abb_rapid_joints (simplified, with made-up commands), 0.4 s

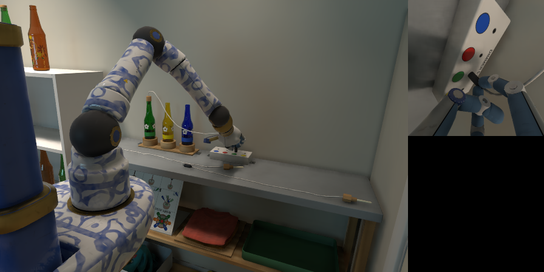R joints -9 46 -41 112 125 39 -120, 639 -183 61, 74 -6 -67, 67 -7 74, 19, tips 0 28 102, 9 8 144, -8 9 144. Torso joints 463. Base. Camera -408 -462 424, 89 36 -28, 38 -92 2
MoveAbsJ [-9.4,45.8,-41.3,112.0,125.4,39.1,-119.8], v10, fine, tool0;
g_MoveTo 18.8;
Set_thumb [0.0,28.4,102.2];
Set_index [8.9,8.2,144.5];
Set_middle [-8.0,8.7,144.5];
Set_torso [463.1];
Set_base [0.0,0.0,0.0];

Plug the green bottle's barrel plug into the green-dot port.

MoveAbsJ [-9.4,45.6,-41.2,111.6,124.3,38.5,-118.8], v10, fine, tool0;
g_MoveTo 1.5;
Set_thumb [0.0,28.2,101.5];
Set_index [-6.0,-2.1,134.9];
Set_middle [5.9,-1.9,135.2];
Set_base [-0.1,0.0,0.0];
